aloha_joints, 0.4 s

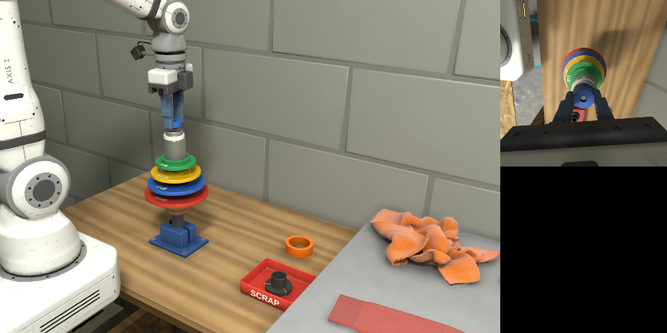R joints 10 -8 125 0 63 70, 385 -58 315, 0 -1 -100, 98 18 0, 32. Torso joints 402. Camera -396 -773 643, 77 50 -38, 55 -83 2
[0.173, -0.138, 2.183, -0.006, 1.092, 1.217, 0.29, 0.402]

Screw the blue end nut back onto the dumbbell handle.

[0.174, -0.138, 2.191, 0.002, 1.090, 2.160, 0.00, 0.402]
